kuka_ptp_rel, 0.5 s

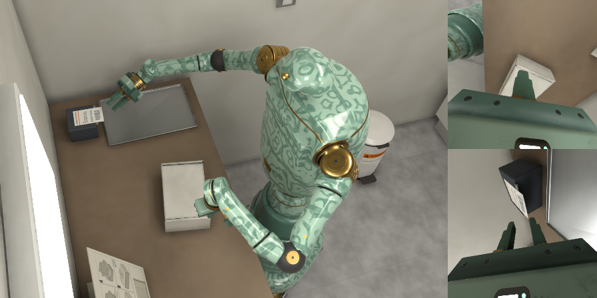R joints 26 49 -12 65 118 -40 -134, 611 -482 108, 87 32 -37, -40 4 -92, 30. L joints 68 39 -62 113 119 -121 18, 428 141 176, 1 -17 -98, 100 0 1, 0. Torso joints 382. Base. Camera 762 897 1705, -25 -53 -81, -93 36 5

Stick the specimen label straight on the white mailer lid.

R: PTP_REL {A1 11.50, A2 -9.91, A3 4.06, A4 -20.08, A5 3.47, A6 -7.60, A7 -16.16}
L: PTP_REL {A1 0.04, A2 0.01, A3 -0.05, A4 0.15, A5 0.01, A6 0.00, A7 0.15}
